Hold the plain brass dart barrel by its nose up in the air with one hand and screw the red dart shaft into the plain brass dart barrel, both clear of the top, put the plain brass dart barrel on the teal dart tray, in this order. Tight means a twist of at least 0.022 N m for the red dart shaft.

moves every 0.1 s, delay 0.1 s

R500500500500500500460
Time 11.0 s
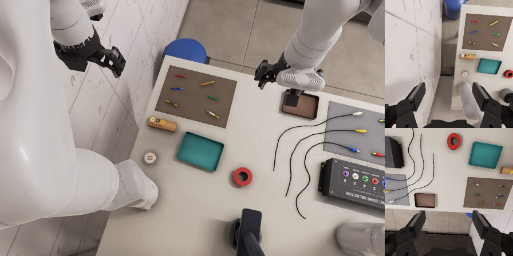C572 R552658324500600500402500520085e597554265 L440643329500600500598500480086e459546255

R493504505500504501460
R483511512500511503460
R473518518500517506460
R466521523501521507460
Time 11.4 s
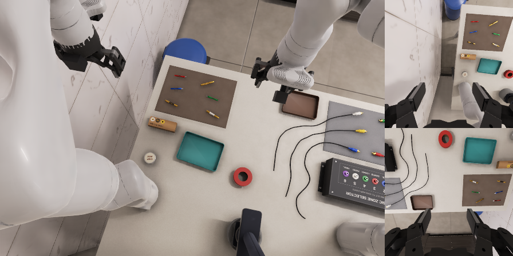C572 R545662329495600500406495534048e593557269 L440643329500600500598500480086e459546255

R461523525500523508474
R460524525499524509500
R462523527498524509500
R461524526498524509500e478521520
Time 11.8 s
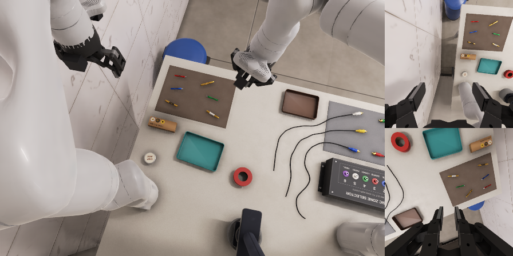C572 R528672340484599502426487565022e584565280 L440643329500600500598500480086e459546255

R461524526497524509500e478522519
R460523526497523510500e480523520
R462524527496523510500e481525520
R461524525495523510500e481527520
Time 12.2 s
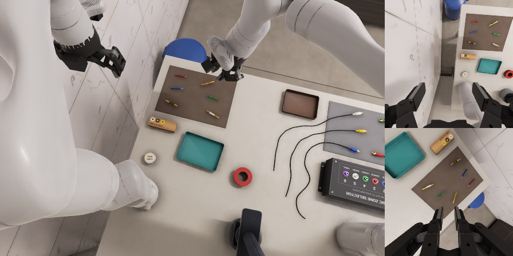C572 R509685353471596504460484590022e574576289 L440643329500600500598500480086e459546255

R461524526495523510500
R461523526494523510500
R463526525493522510500
R465530524493522510500
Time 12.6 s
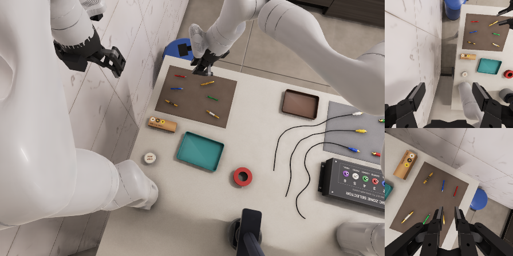C572 R494694363461592506491490599022e566590298 L440643329500600500598500480086e459546255

R475532517493520509500
R488532508494516508500
R497523504496511506500
R501511502
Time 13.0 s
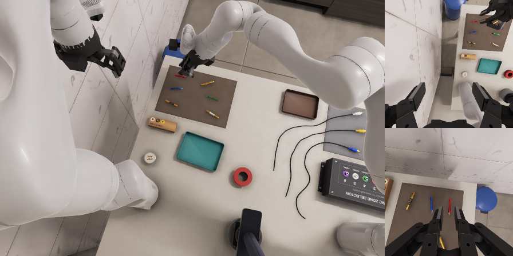C572 R487708368454588508516500599022e563600304 L440643329500600500598500480086e459546255

R500500500500501502500
hold
hold
hold
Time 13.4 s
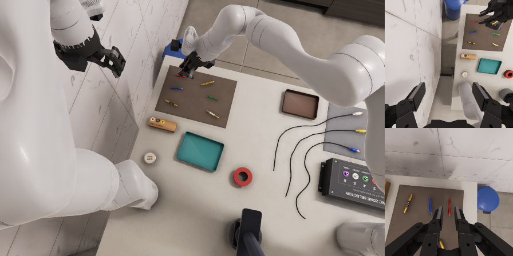C572 R487708368452588508517500599022e564600304 L440643329500600500598500480086e459546255

R500500500
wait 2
R500513501
R500524501
R501527499
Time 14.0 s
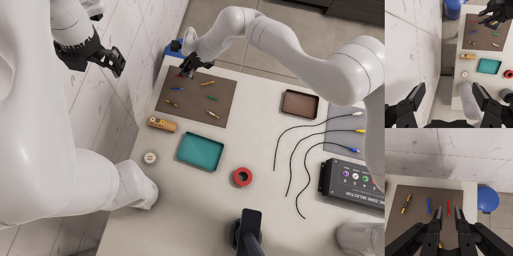C572 R487713368453588508517501599022e564603306 L440643329500600500598500480086e459546255

R499516501
R499507500
hold
hold
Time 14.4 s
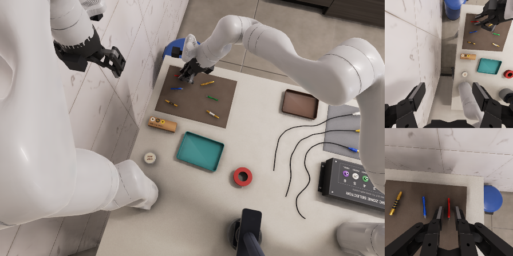C572 R487717368453588508517500599022e563605307 L440643329500600500598500480086e459546255

R500500500500500500478
hold
hold
hold
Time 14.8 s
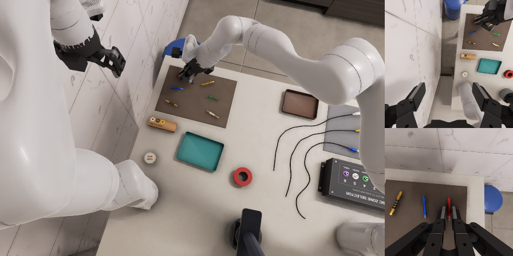C572 R487717368452588508517500599005e563605307 L440643329500600500598500480086e459546255

hold
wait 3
R500492500 L515502502501509498460
R501482500500499501500 L532505504502520496460
R503465500500497504500e514481497 L544507505504527494460
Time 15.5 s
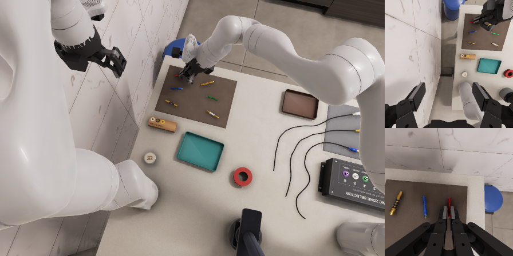C572 R487714368452587508516500599005e564603307 L447644330503600501594497466084e459546254

R510458499499495508500e527476502 L550508506505531493460
R521464497499494511500 L550508506506531494460
R532477494498493511500 L548507506506529494472
R539486491498493511500e561488519 L546507505507528494500
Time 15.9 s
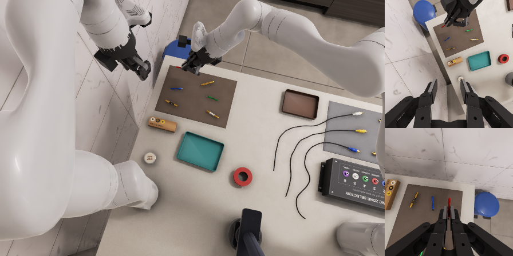C572 R493700367442581504509502600005e580593309 L465647332512599505573494431040e458546253

R542488492498493512500e568494520 L546507506508528495500
R544490491498493513500 L547507506509529495500
R544491490498493513500 L549508506510530495500
R546491490499493514500 L552508506511531495500
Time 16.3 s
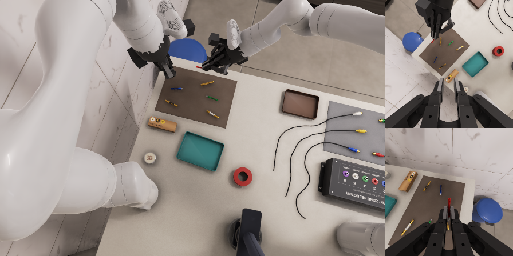C572 R512695363429570496499504600005e609591316 L486651335523597508535500406020e456546256

R548491490499493514500 L553508506512531495500
R550491490499493514500 L554508507513531495500
R550490490499493515500 L554508507515531495500
R550491490499493515500 L554508507516531496500
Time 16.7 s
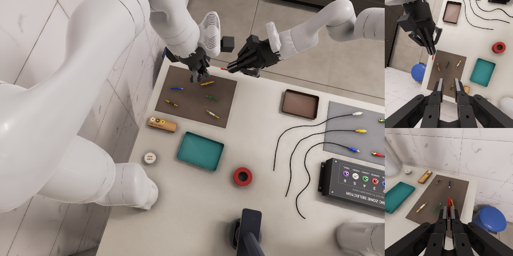C572 R533690359417555488488503599005e635596318 L510655338534593512488517402020e455546264

R550491490499493515500e549524502 L554508507517531496500
R549491490499494515500 L554508507518530496500
R550491491499494515500 L554508506519529497500
R550490490499494515500 L554509506519529497500
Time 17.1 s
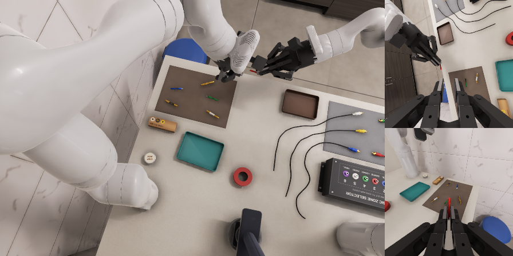C572 R555686354408536481480500598005e656606318 L534658341545588516448541425020e457547277

R548487489500494515500 L553510507520528497500
R540485489500495514500 L549513508520526498500
R518485491500497509500 L539516508518522498500
R500487494 L526517507514517498500
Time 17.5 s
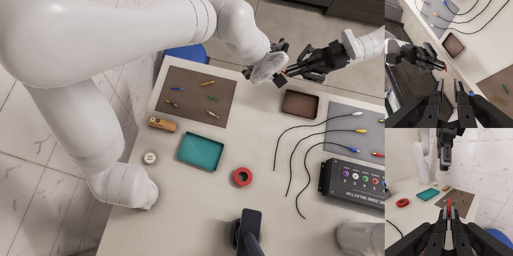C572 R573680350405517475474495596005e670614315 L556664344555582519425558467020e462551295

R494491497 L513511504508508498500
L504503502503502499500
hold
hold
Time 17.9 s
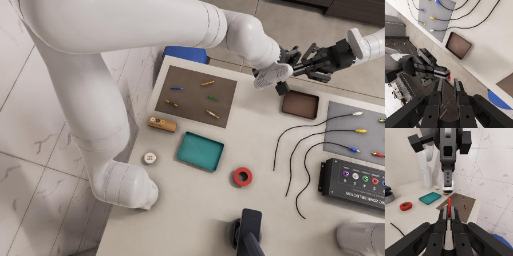C572 R572677349405515474473494596005e669613314 L561668345558579521423561482020e463553300

R500500500
hold
L499500501
L499500501
hold
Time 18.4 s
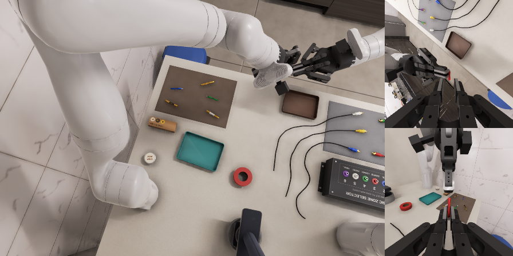C572 R572677349405515474473494596005e669613315 L561668346558579521423561482020e463553300

hold
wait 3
L503506502
L507511504499500500500
L509513504498501501500
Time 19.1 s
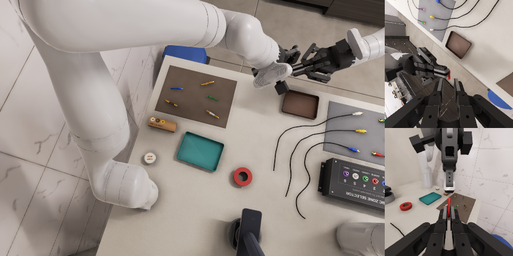C572 R572677349405515474473494596005e669613315 L562670346558579520423561481020e464554303

L509511503
L505507501
hold
hold
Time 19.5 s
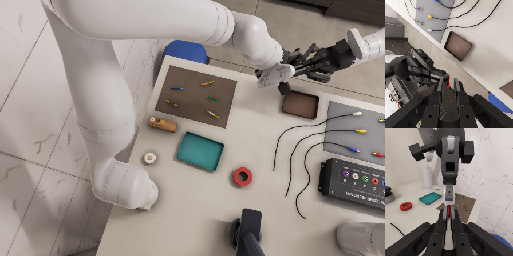C572 R572677349405515474473494596005e669613315 L564674347558580519423560481020e467556306

L500499500500500500480
hold
hold
hold
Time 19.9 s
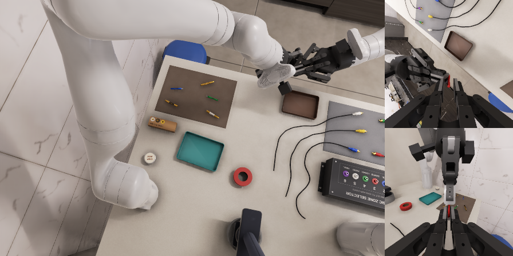C572 R572677349405515474473494596005e669613315 L564673347558580519423560481004e467556306

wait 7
L501500499
hold
hold
hold
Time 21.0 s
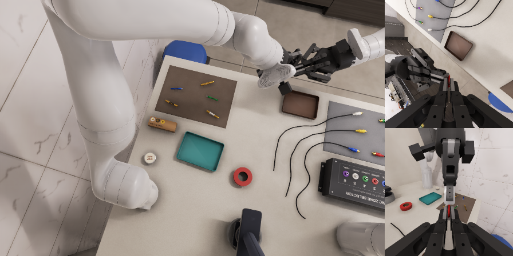C572 R572677349405515474473494596005e669613315 L565673347557580519423560481004e468556306

R499500500500500500516
hold
hold
L499500501
R504505501
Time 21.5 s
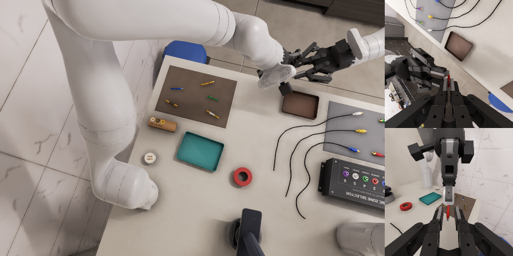C572 R572677349405515474473494596022e669613315 L565673347558580519423560481004e467556306

R511514504
R509522507500500497500 L494496500
R497525509502500492500e486500508 L484487501500498500500
R482522508504499486500 L471483506500495501500
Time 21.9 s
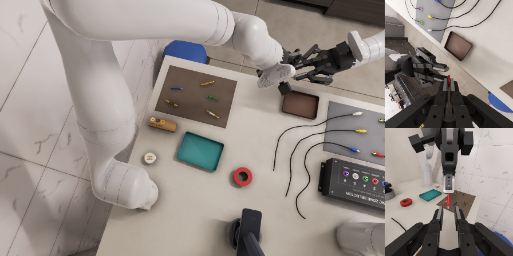C572 R575684351405519474473495596022e667616317 L563672347557580519423560481004e464554303

R473515507504500482500 L460488513499492501500
R467509506505501481500 L453493520498489501500e475494484
R464508505505501480500 L452495522498489501500
R466508505505500480500 L452496523499489502500
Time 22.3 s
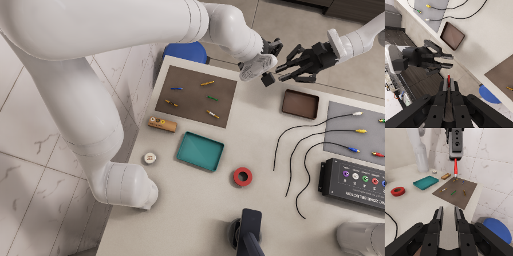C572 R562691354413544476471496596022e650602318 L545666353553581526425559470004e454551294

R466507505505500480500 L451496522499488502500
R466507505505501480500 L452495523500488501500
R465506505506501481500 L452495523500488501500
R466507505506501480500 L452496522500488501500
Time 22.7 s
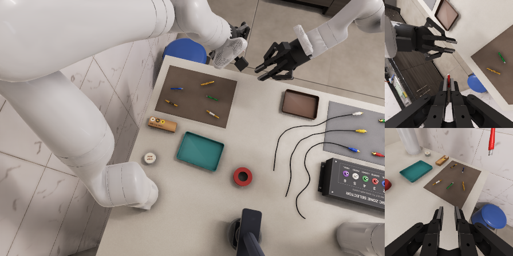C572 R547694356430569480470498595022e627590316 L523664363547582534431558457004e449549287

R466507505505501480500 L452496522500488500500
R465506505505500481500 L451496522500488500500
R466507506506500480500 L451495523501488500500
R465506506506501480500 L452495522501488500500
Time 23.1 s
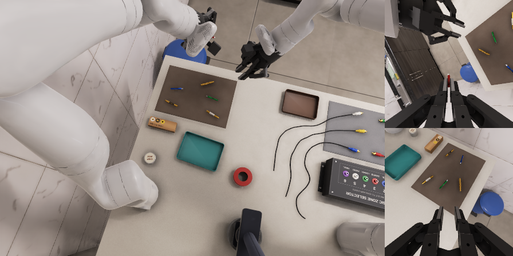C572 R530698359456589487471499596022e599586311 L499662374539581543441558444004e446548282

R465506505506501480500 L452496522501488500500
R467511505506500480500 L452495523501488500500e490501499
R468514504505500481500 L452495522501489499500e489502502
R476518503505501482500 L456496520501489499500e492502502
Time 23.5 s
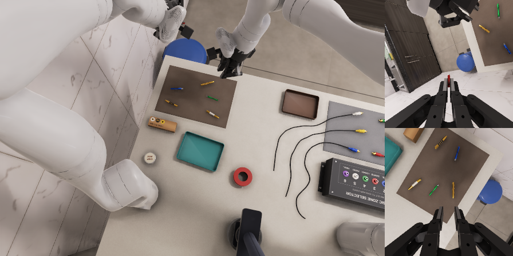C572 R515702362483598495471500596022e571595306 L478660384531580551453559435004e442549281

R488522501505501484500 L463497517501491499500
R497520500504500489500 L475498512501494500500
L488499505
hold
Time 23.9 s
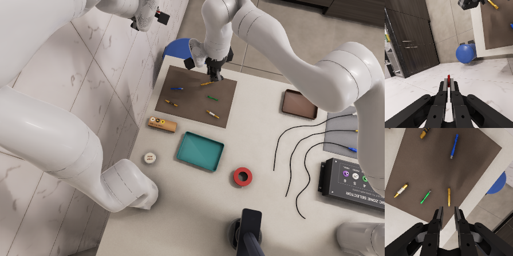C572 R512709362500600500472500596022e559604303 L466659389527580554460560431004e439549282

R501500500500500500500
hold
R500501500
hold
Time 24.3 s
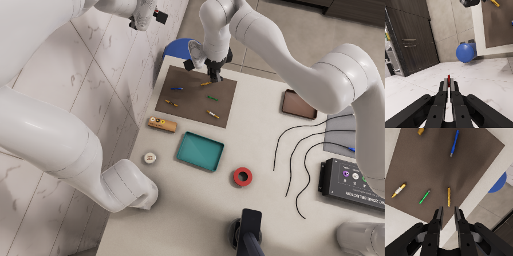C572 R512709362500600500472499596022e559604303 L466659389527580554460560431004e440549282

L501500500
hold
L501500500
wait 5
R500512500
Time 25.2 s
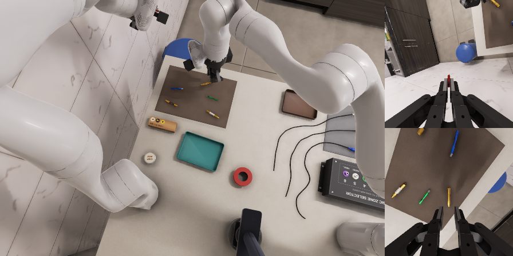C572 R512709362500600500472500596022e559604303 L467659389527580554459560431004e440549282

R500524500
R501527499
R500516501500500500500
R499505502
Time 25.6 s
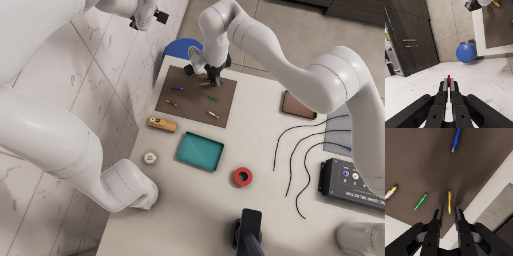C572 R512717362500600500472500596022e558608305 L467659389527580554459560431004e440549282

hold
hold
R500499500500500500478
R500500500
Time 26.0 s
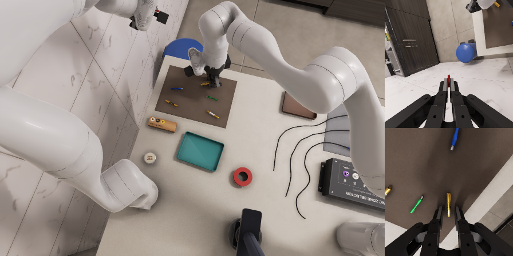C572 R512718362500600500472500596022e558609305 L467659389527580554459560431004e440549282

hold
hold
hold
hold
